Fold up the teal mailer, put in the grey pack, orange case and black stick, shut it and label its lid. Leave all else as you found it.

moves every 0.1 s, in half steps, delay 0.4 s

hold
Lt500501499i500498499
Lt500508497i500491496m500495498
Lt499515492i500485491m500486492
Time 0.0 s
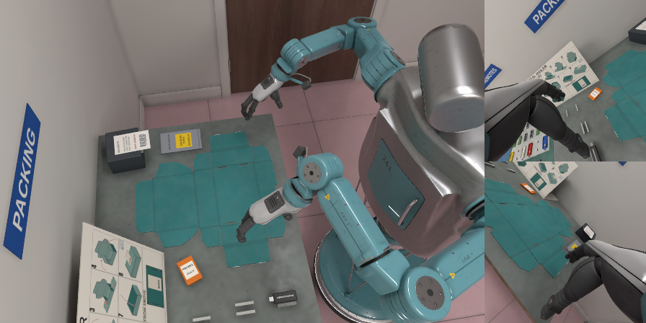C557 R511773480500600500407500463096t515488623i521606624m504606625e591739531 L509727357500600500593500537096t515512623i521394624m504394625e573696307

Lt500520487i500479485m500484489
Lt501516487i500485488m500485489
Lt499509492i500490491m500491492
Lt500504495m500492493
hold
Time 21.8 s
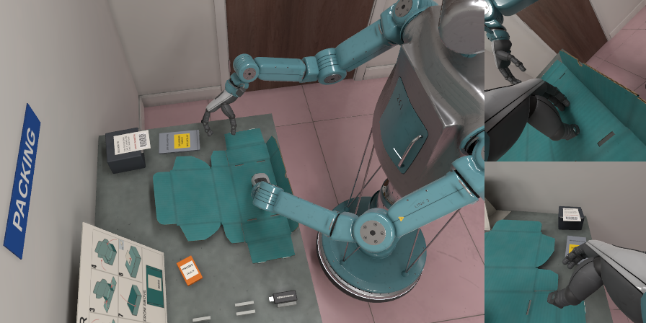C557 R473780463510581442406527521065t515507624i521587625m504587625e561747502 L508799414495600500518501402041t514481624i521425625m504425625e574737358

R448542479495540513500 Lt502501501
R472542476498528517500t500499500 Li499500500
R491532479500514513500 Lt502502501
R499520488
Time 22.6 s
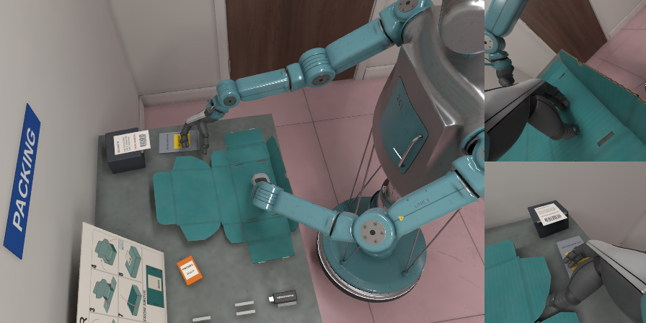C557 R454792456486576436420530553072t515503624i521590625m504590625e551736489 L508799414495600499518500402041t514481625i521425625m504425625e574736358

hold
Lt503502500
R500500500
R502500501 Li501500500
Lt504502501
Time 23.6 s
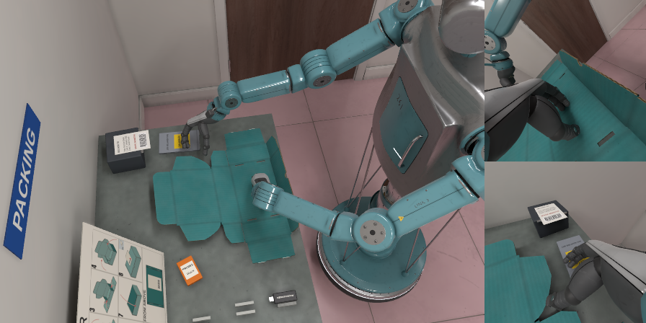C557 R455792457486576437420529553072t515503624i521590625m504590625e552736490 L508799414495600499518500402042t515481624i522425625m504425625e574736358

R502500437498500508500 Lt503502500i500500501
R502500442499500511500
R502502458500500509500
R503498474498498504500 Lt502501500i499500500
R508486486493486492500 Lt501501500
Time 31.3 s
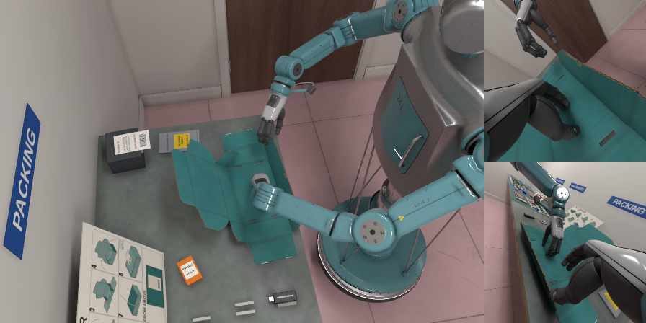C557 R518785459498595468443473423052t515513624i522580625m504580625e585745541 L508799414494600500518501402042t515482624i521425626m504425625e573736358

R444480486503492499500
R447484476504490497500
R454488464505496496500
R461492454508506493500
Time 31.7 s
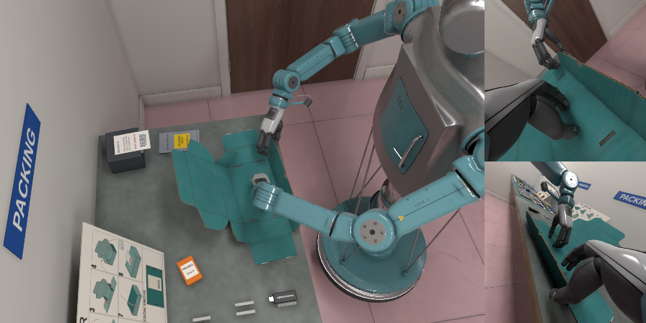C557 R515792457498595468444472422052t515513624i522580625m504580625e581747536 L508799414494600500518501402042t515482625i521425626m504425625e573736358

R473498454511518492500t499502500 Lt502499500
R484502457513528493500t499503500 Li501493500
R495506463513532493500
R501506469511534492500t500503500 Lt502499499
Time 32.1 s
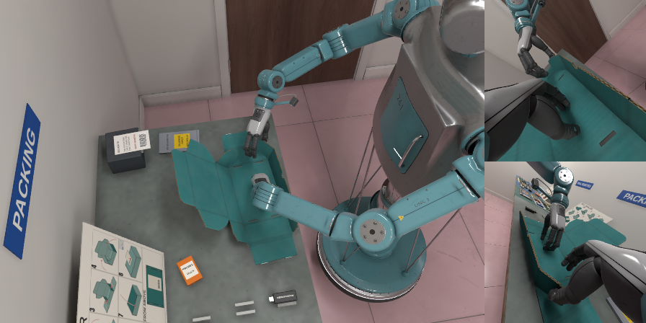C557 R505789452502596471446476419053t516511624i522580625m504580625e571746527 L508799414494600500518501402042t515482625i521425626m504425625e573736358

R506508476510534490500t501503500
R509508482510534490500 Lt501500500i500494501
R513510484512534491500
R514512487510532490500
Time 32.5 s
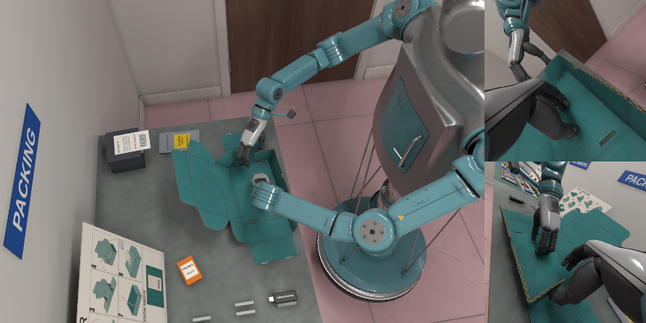C557 R503790443502598479430487430053t514512624i522580625m504580625e569749520 L508799414495600499518500402042t515481625i521424625m504425625e573735358

R508508493506520494500 Li500494501
hold
Rt502500501 Lt501499501
hold
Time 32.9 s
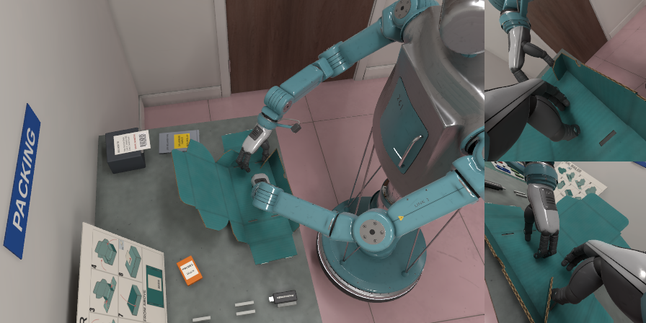C557 R506792439506599487413499451050t514515624i522580625m504580625e571753512 L508799414494600500518501402042t515482624i521425625m504425625e573736358

Rt502499500
hold
R497502501500498500500t501498500
R491498509495486504500 Lt501499500
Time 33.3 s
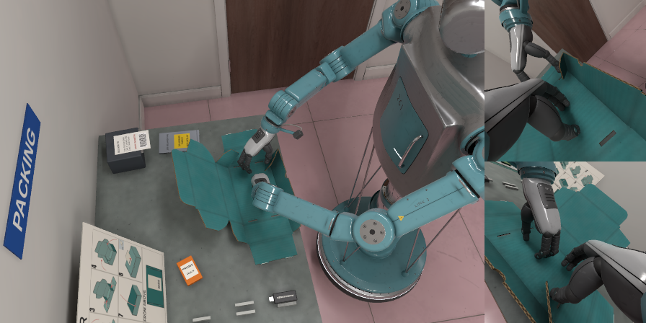C557 R506792439506599487411499454050t515515625i522580625m504580625e572753512 L508799414495600500518501402042t515482624i521425625m504425625e573736358

R483492518491472509500 Li500495501
R480486525488466509500
R483480532486466509500t500501500i500498500m500498500
R490460549482474508500t500505499i499497500
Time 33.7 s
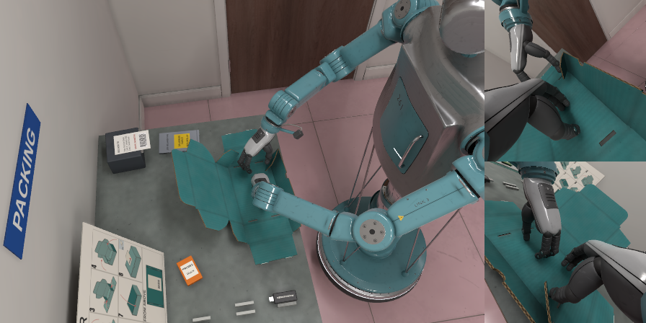C557 R506792439506599487412499452050t516514625i522580625m504580625e572753513 L508799414495600499518500402042t515481625i521424625m504425625e573735358

R497444569478482507500t500512498i499493499m500497499
R496454571476482510500t501519497i499488499m500494499
R490476561476478515500t499500500i500499500m500499500
R483492552476476519500t499492502i501504501
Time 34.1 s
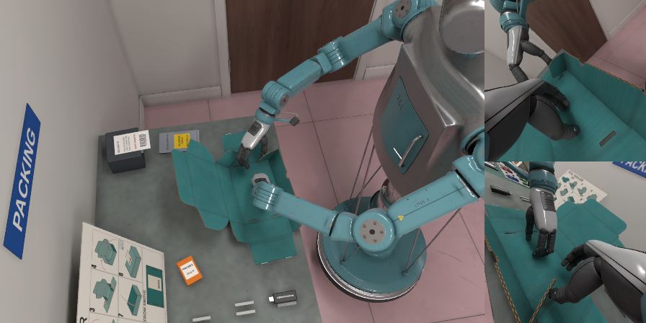C557 R503788445503598479426488433050t516514625i522579625m504579625e570747524 L508799414495600500518501402042t515482624i521425625m504425625e573736358

R482498547477476522500t499490502
R481502544479476523500i500502500
R482502542481476524500t500499500m500499500
R480502541481476524500
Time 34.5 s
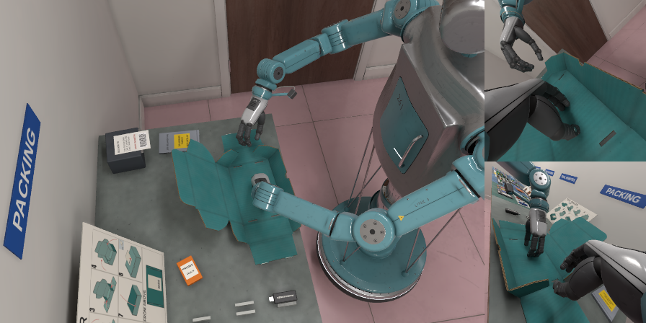C557 R502779458498593463439470427034t516525623i521572625m504575625e574743536 L508799414494600500518501402042t515482624i521425625m504425625e573736358

R480504541479476523500
R479506543479476523500
R479512543482478525500
R482538542489486521500
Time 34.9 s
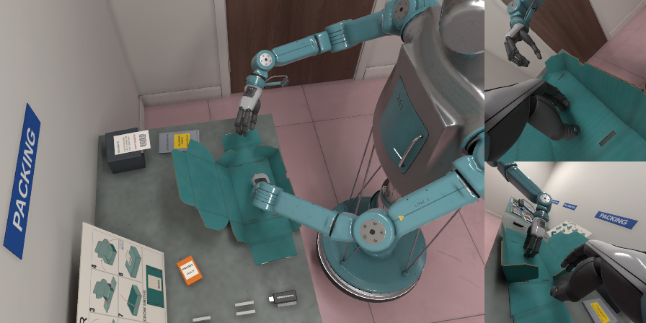C557 R497778468491585448458449425043t515518625i521576625m504576625e575745534 L508799414494600500518501402042t515482624i521425625m504425625e573736358

R485562537496494516500
R492562523502502508500
R496544512507506504500 Lt501498500
R497526505
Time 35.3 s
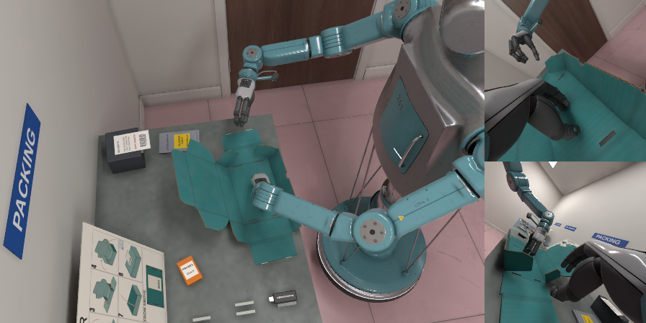C557 R493780476487574434481433428043t515518625i521576625m504576625e568744526 L508799414494600500518501402042t515482624i521425625m504425625e573736358

hold
hold
hold
hold
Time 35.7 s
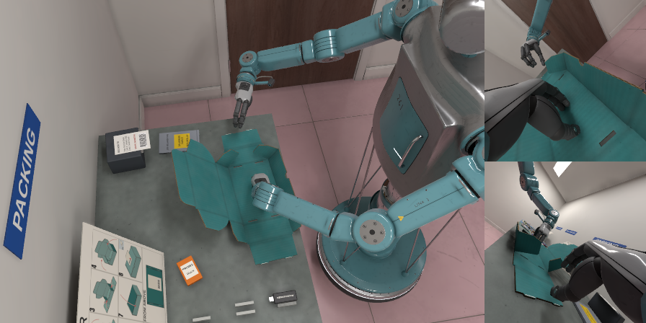C557 R492790481481574435484432428043t515518625i521576625m504576625e564743522 L508799414494600500518501402042t515482624i521425625m504425625e573736358

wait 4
R496506500501502498500
R496512500503504499500
R496522498504504500500
R498526495504504502500
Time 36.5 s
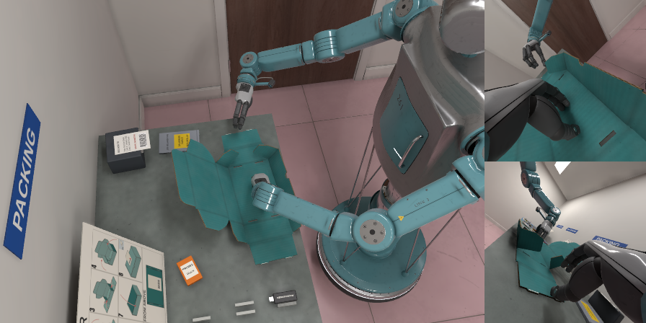C557 R492790481481574436484433428043t515518625i521576625m504576625e564743522 L508799414495600500518501402042t515482624i521425625m504425625e573736358

R499518488
R501508485498500499500
R501502485498498499500
R501500485498496499500
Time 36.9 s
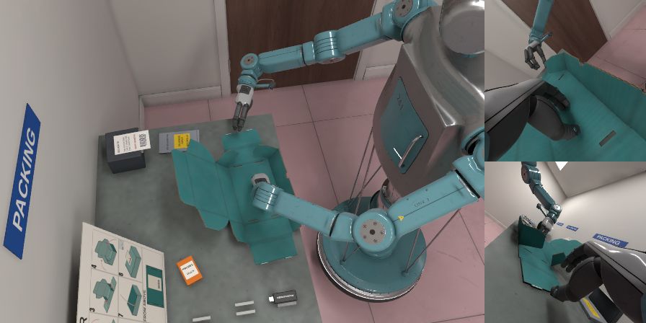C557 R492794480479575438482435427043t515518625i521576625m504576625e565744521 L508799414494600500518501402042t515482624i521425625m504425625e573736358

R499502488
hold
Rt502504499
hold
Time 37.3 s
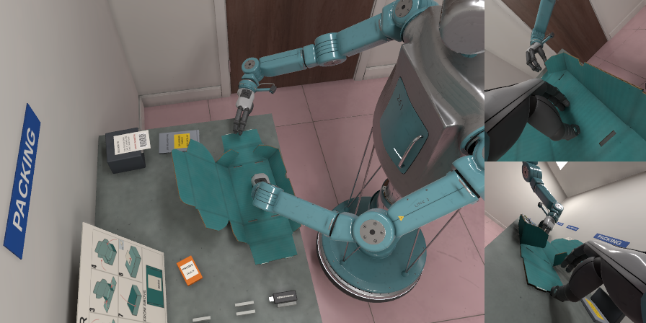C557 R492795477480575437483434427044t514516625i521576625m504576625e565745520 L508799414495600500518501402042t515482624i521425625m504425625e573736358

R498502495498500499500t502505499 Lt501497500
R498496495496498498500
R498490495t503506500
R499480493494494499500t503507500
R499474488492492498500t504508500
R500470484490490497500t505509500
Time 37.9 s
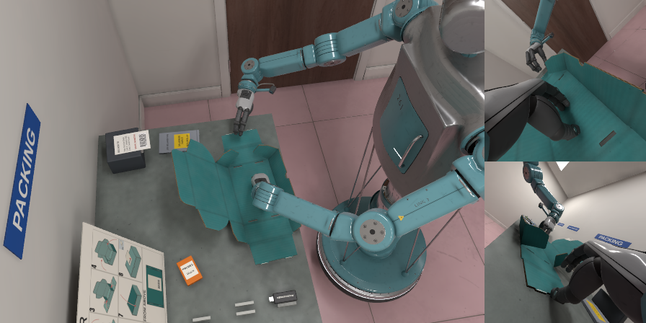C557 R492795477481575437483434427046t513515624i521576625m504576625e565745520 L508799414495600500518501402042t515482624i521425625m504425625e573736358

R500470479490490497500t505511499
R503474474t506513499
R504478471t506514499
R504488475t506515499
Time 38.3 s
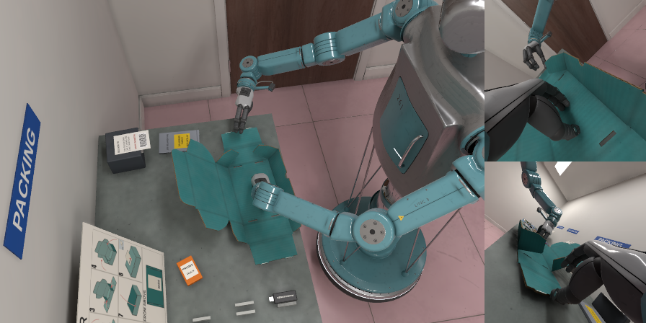C557 R493789476485573433486432429048t513513624i521576625m504576625e564744520 L508799414494600500518501402042t515482624i521425625m504425625e573736358

hold
Rt504508499 Li500494501
Rt502502500
Rt501497501 Lt501497500
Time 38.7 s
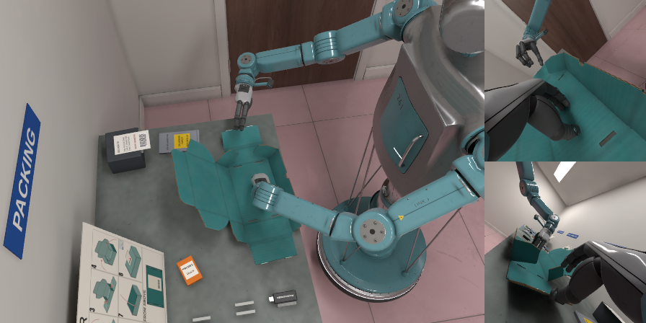C557 R494783473487572432487431429040t515520624i521576625m504576625e565745522 L508799414494600500518501402042t515482624i521425625m504425625e573736358

Rt500494501
Rt499492502
Rt499491502
Rt499490502
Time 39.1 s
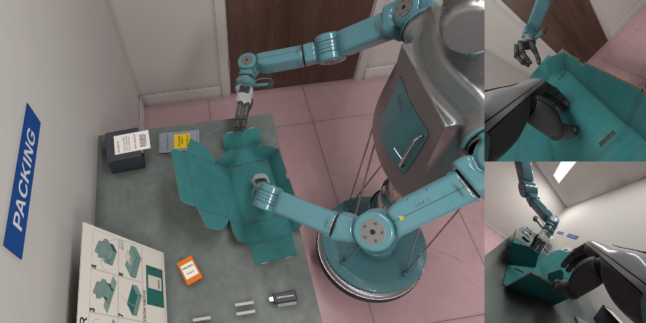C557 R494783472487571431487430430031t518529623i521576625m504576625e565745521 L508799414494600500518501402042t515482624i521425625m504425625e573736358

Rt499490501
Rt499491501 Li501494501
hold
hold
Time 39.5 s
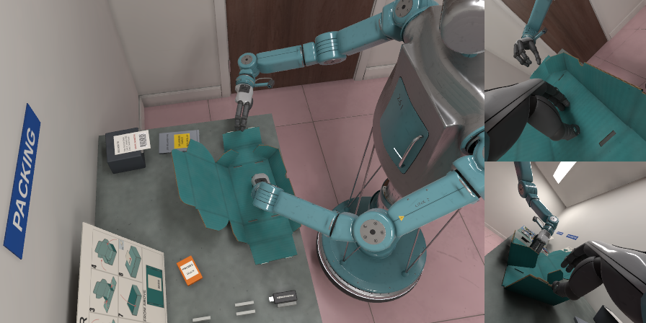C557 R494783472487571431487430430036t517524624i521576625m504576625e565745521 L508799414494600500518501402042t515482624i521425625m504425625e573736358

hold
Rt503503500
Rt503505500
R497512496t504507500 Lt501496500
